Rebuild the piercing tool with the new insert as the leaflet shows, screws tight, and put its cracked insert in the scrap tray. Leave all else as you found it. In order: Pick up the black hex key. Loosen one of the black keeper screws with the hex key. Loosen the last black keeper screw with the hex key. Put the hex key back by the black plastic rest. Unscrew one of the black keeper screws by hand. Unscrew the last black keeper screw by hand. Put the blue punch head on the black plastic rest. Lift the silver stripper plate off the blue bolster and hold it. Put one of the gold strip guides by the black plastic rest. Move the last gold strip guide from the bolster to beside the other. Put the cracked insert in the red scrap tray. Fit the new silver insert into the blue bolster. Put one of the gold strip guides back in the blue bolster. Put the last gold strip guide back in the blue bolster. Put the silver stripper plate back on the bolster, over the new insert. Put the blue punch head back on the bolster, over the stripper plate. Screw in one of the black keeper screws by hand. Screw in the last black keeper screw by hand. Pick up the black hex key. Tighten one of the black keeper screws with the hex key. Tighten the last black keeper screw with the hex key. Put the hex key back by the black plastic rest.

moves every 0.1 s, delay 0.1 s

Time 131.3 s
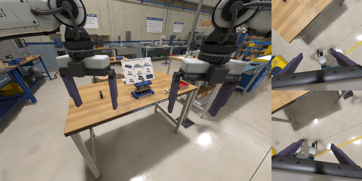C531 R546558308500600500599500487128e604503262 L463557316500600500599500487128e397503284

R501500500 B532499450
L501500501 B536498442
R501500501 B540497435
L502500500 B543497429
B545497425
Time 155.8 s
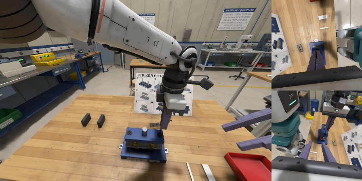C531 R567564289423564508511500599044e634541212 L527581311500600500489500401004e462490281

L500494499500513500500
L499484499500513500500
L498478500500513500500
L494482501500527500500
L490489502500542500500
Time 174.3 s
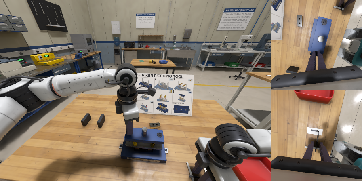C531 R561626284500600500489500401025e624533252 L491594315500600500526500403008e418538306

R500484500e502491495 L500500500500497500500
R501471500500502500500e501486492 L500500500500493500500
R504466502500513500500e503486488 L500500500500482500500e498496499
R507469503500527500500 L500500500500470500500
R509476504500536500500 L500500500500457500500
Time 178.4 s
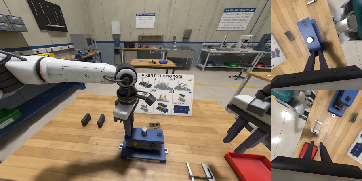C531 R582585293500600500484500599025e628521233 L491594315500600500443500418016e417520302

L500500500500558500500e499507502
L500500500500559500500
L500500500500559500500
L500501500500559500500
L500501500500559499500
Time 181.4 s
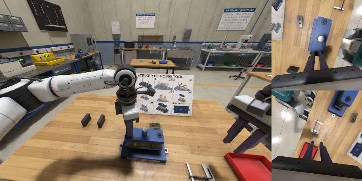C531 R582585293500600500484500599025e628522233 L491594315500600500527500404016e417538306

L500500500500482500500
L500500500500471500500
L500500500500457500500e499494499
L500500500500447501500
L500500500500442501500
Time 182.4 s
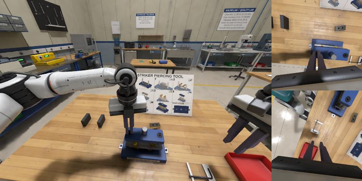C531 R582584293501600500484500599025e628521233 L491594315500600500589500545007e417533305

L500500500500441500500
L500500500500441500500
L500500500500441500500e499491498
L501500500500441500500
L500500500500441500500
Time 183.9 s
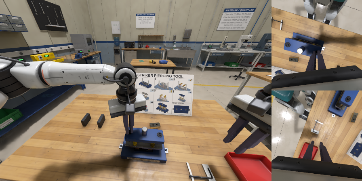C531 R582584293501600500484500599025e628521233 L491593315500600500421500439007e417522303

L500500500500443500500
L500500500500453500500
L500500500500465500500
L500500500500481500500
hold
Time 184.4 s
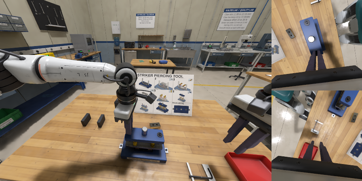C531 R582584293500600500484500599025e628521233 L491593315500600500483500402007e417518301

hold
L500500500500503500510
L500500500500507500500
L500500500500517500500
L500500500500530500500
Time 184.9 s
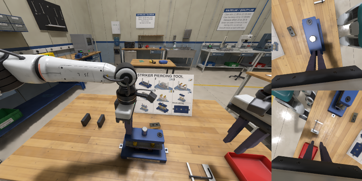C531 R582584293500600500484500599025e628521233 L491593315500600500472500404017e417518302

L500500500500543500500
L500500500500553500500
L500500500500558500500
L500500500500559500500e500506502
L500500500500559500500
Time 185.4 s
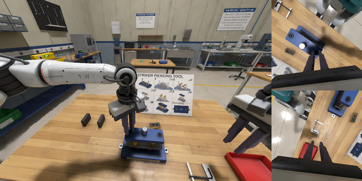C531 R582584293500600500484500599025e628521233 L491593315500600499409500459017e417523303

L501500500500559500500
L500501500500559499500
L500500500500559499500
L500500500501559500500
L500500500501559500500e500504501
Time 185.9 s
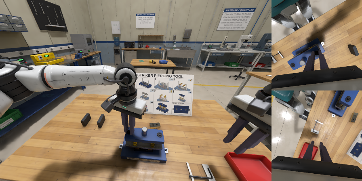C531 R582585293501600500484500599025e628521233 L491593315500600500423501563017e417528304

L500500500500559500500
L500500500500559500500
L500500500500559500500
L500500500500559500500
L500500500500558500500
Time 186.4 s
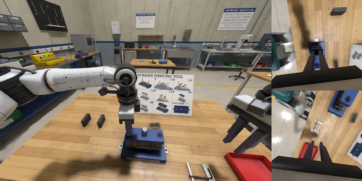C531 R582585293500600500484500599025e628521233 L491593315500600500534500594017e417532305

L500500500500558500500
L500500500500559500500e502504501
L500500500500559500500
L500501500500559500500
L500500500500559500500
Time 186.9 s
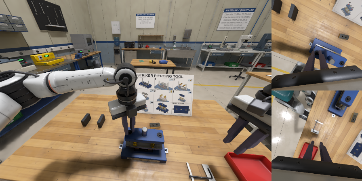C531 R582585293500600500484500599025e628521233 L491593315500600500597500523017e417535305

L500500500500559500500
L500500500500559500500e500501500
L500500500500559500500
L500500500500557500500
L500500500501547500500
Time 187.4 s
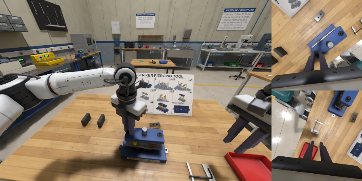C531 R582584293500600500484500599025e628521233 L491593315500600499564499423017e417536306

L500500500501534500500
L500500500500518500500
L500500500500506500500
hold
hold
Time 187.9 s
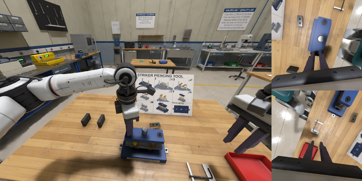C531 R582584293500600500484500599025e628521233 L491593315500600500526500403017e417537306

L500500500500497500482
L500500500500492500500
L500500500500482500500
L500500500500471500500
L500500500500457500500
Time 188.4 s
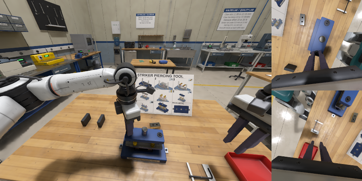C531 R582584293501600500484500599025e628521233 L491593315500600500545500411009e417537306

L500500500500447500500e499493499
L500500500499442500500
L500500500499441500500
L500500500500441500500
L500500500500441500500
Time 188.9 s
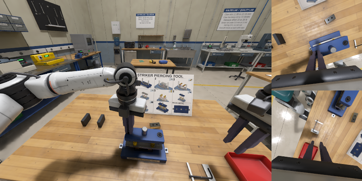C531 R582584293500600500484500599025e628521233 L491593315500600500600500491008e417534305

L500500500500441500500
L500500500500441500500e499494499
L500500500500441500500
L500500500500441500500
L500500500500441500500e498492498
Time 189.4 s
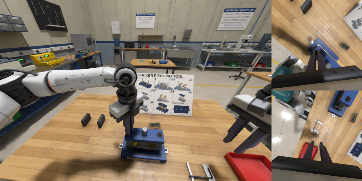C531 R582584293501600500484500599025e628521233 L491593315500600500552500585007e417532305

L500500500500441500500
L500500500500441500500
L500500500500441500500
R500500500 L500500500500441500500
L500500500500441500500
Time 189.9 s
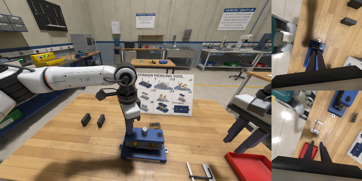C531 R582584293500600500484500599025e628521233 L491593315500600500437500578007e417528304

L500500500500441500500e500490498
L500500500500441500500
L500500500500442500500
L500500500499442500500
L500500500499441500500
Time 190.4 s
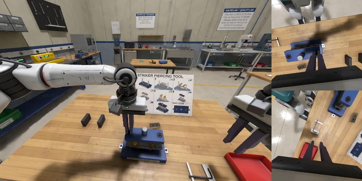C531 R582585292500600500484500599025e628521233 L491593315500600500402500479007e417524303

L500500500500441500500e502489497
L500500500500441501500
L500500500500443501500
L500500500500453500500
L500500500500465500500
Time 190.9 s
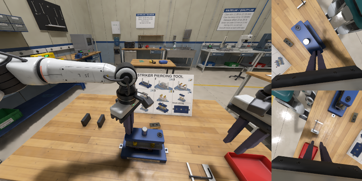C531 R583584292500600500484500599025e628521233 L491593315500600500468500405007e417519302

L500500500500481500500
hold
hold
L500500500500503500510
L500500500500507500500
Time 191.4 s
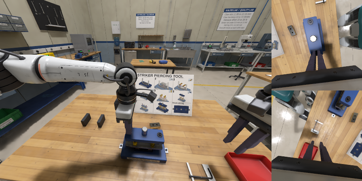C531 R582584293500600500484500599025e628521233 L491593315500600500484500401007e417518302

L500500500500517500500
L500500500500530500500
L500500500500543500500
L500500500500553500500
L500500500500558500500e500506502
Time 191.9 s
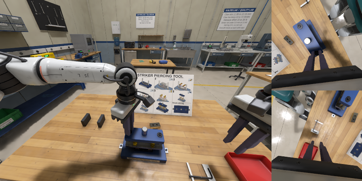C531 R582584293501600500484500599025e628521233 L491593315500600500435500424017e417522303

L500500500500559500500
L500500500500559500500
L500500500500559500500
L500500500500559499500
L501500500500559499500
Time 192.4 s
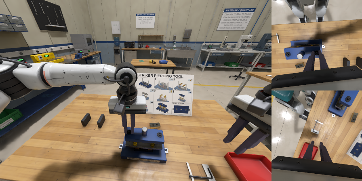C531 R582585292500600500484500599025e628521233 L491593315500600499403500524017e417526304

L500501500500559500500
L500500500500559500500e500504501
L500500500500559500500
L500500500501559500500
L500500500500559499500
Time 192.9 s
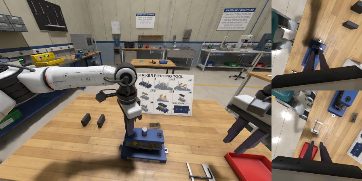C531 R582585293500600500484500599025e628521233 L491593315500600500479500598017e417530305

L500500500500559500500
L500500500500558500500
L500501500500559500500
L500500500500559500500e499502500
L500500500500559500500
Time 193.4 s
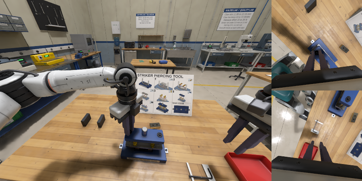C531 R582585292500600500484500599025e628522233 L491593315500600500578500562017e417533305

L500500500500559500500
L500500500500559500500
L500500500500559500500
L500500500500559500500
L500500500500558500500
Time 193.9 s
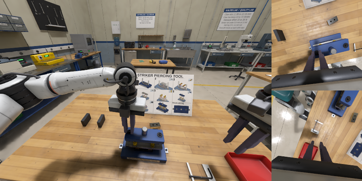C531 R583584293500600500484500599025e628521233 L491593315500600499591499458017e417536306

L500500500500556500500
L500500500501547500500e500500500
L500500500501535500500
L500500500500519500500
hold
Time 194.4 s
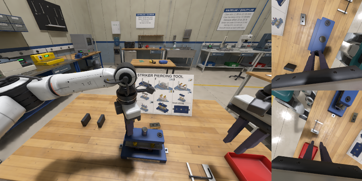C531 R582584293501600500484500599025e628521233 L491593315500600500527500404017e417537306

hold
hold
L500500500500497500482
L500500500500493500500
L500500500500482500500
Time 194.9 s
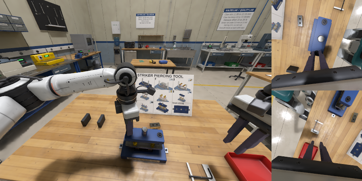C531 R582585292501600500484500599025e628521233 L491593315500600499529499404017e417537306

L500500500500470500500
L500500500500457500500
L500500500500447500500
L500500500500442500500
L500500500500441500500e499493499
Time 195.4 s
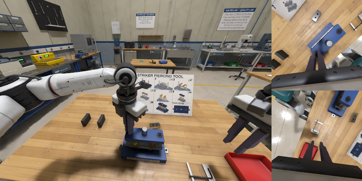C531 R583585292500600500484500599025e628521233 L491593315500600500591500459008e417536306

L500500500499441500500
L500500500499441500500
L500500500500441500500
L500500500500441500500
L500500500500441500500e501493499
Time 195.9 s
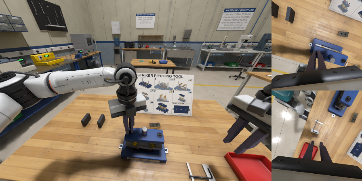C531 R583585293501600500484500599025e628521233 L491593315500600500577500564008e417533305

L500500500500441500500
L501500500500441500500
L501500500500441500500
L501500500500441500500e499490498
L500500500500442500500
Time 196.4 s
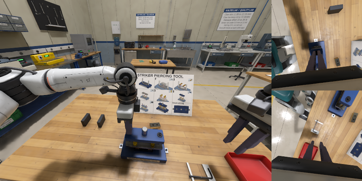C531 R583584293501600500484500599025e628521233 L491593315500600500477500597008e417529305

L500500500500442500500
L500500500500441500500
L500500500500441500500
L500500500499441500500
L500500500499441500500
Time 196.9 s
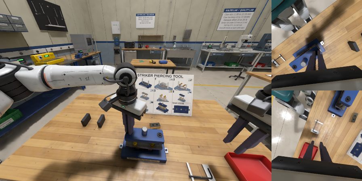C531 R582585293501600500484500599025e628521233 L491593315500600500406500534008e417526304

L500500500500441500500e501489497
L500499500500441501500
L500499500500441501500
L500499500500441500500
L500499500500443500500
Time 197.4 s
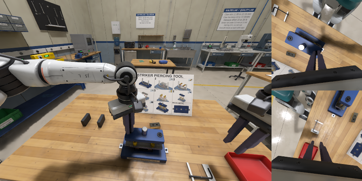C531 R582584292500600500484500599025e628521233 L491593315500600500436500423008e417520302

L500499500500453500500
L500499500500466500500
L500500500500482500500
L500500500500494500500
hold
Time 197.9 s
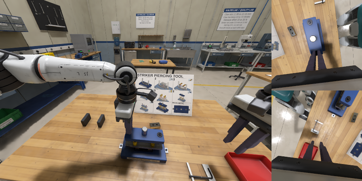C531 R583584293501600500484500599025e628521233 L491592315500600500484500401008e417518302

hold
L500501500
L500502500
hold
hold
hold
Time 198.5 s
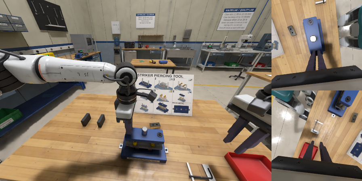C531 R582584292500600500484500599025e628521233 L491593315500600500484500401008e417518302

R500500500500500500494 L500500500500500500512
hold
hold
hold
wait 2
R495500501 L498492500500502500500
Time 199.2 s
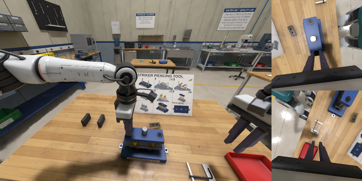C531 R582584292500600500484500599019e628521233 L491593315500600500484500401020e417518302

R487500504500502500500 L495479500500507500500
R477500507500503500500 L488477499500517500500
R470500509500504500500 L479487497500530500500e480499493
R466500510500504500500 L473496497500539500500e475506493
R464500511500504501500 L472500497500542500500e474509492
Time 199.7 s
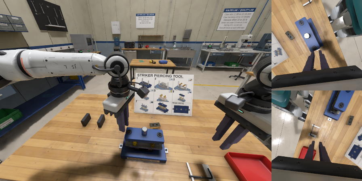C531 R568584297501600500490500600019e622515244 L481585314501600500439500421020e409518299

R464500511500504501500 L471501496500542500500e474510491
R465500511500505501500 L472500497500542500500e475510490
R464500511500505500500 L472499497500542501500e475509489
R464501510500504500500 L472500497500542501500
R464500510501504501500 L472500497500542500500
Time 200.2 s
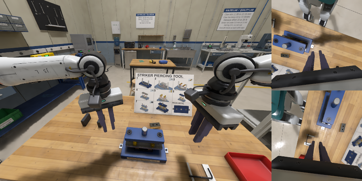C531 R550585303501600499498501600019e609507259 L467585313500600500402500480020e395523293

R465500511501504501500 L472500496500542500500
R465500511500504501500 L471499496500542501500
R464500511500504500500e469491519 L471500497500542501500
R466502510501504500500 L472500497499542500500
R469506509501504500500 L472500496499542500500e480506481
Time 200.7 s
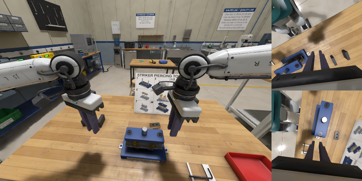C531 R531585309501600500506500600019e594503270 L452585311500600500417501556020e382529285

R478509507500503501500 L472499496500542500500
R489509504 L473499497500542500500
R497508502 L472500497500542500500
R500506500 L472500497500542500500
R500503500 L475500497500537501500
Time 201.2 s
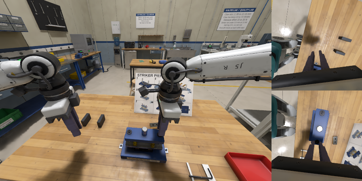C531 R525589311500600500509500600019e588505275 L435585310501600500488501599020e372534273

R500501500 L481500497500528501500
R500501500 L489500498500518500500
L495500500500508500500
hold
hold
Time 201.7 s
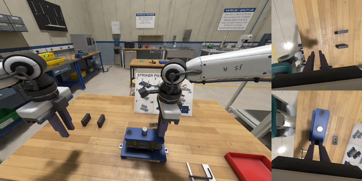C531 R525590311500600500509500600019e588505275 L431585309501600500511500599020e369536269

hold
R500501500500504500497
R500501501500508500500
R500502501500510500500
R500503501500510500500
